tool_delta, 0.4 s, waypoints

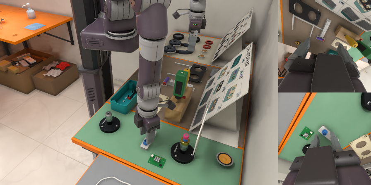R 30 606 513, 0 100 -1, -46 1 89, 40. L 247 411 905, 0 100 0, -20 0 -98, 94. Base. Camera 1462, 0 61 79, 100 0 0

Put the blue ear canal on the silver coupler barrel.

R501499503500500499500 L500500500 B500500500
